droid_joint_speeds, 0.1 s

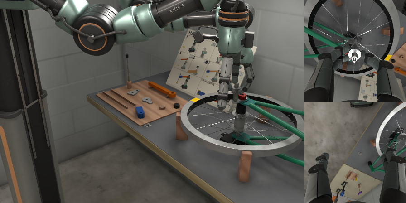R joints 47 -13 68 -10 -115 -85, 620 -137 1159, 0 0 -100, 0 100 0, 126, tips 0 -75 146, 12 74 147, -12 74 147. L joints 40 -5 57 -4 -96 -8, 620 194 1023, 1 0 -100, -98 18 -1, 21, tips 0 20 145, 12 -19 147, -12 -18 146. Torso joints 930. Base. Camera 681 -831 1461, -30 85 -44, 95 32 -2

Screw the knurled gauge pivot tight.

[0.00, 0.00, 0.00, 0.00, 0.00, 0.00, 0.00, 0.000, 0.000, 0.000, 0.000, 0.000, 0.000, 0.000, 0.000, 0.000, 0.10, 0.01, -0.21, 0.01, 0.03, -2.11, 0.95, 0.000, 0.000, 0.000, 0.000, 0.000, 0.000, 0.000, 0.000, 0.000, 0.000, 0.000, 0.000, 0.00]
